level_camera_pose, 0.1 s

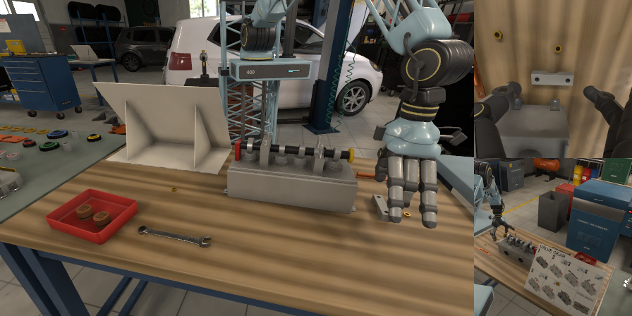R 365 323 455, -1 100 0, -23 0 -97, 98, tips 0 -62 176, 30 122 160, 0 59 178, -30 124 157. Base. Camera 394, 0 47 88, 100 0 0
R591581364499600500477500403098t500500500i500500500m500500500r500500500 B500500500

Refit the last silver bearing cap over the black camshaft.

R591586364499600500477500403099i500504497r500500501
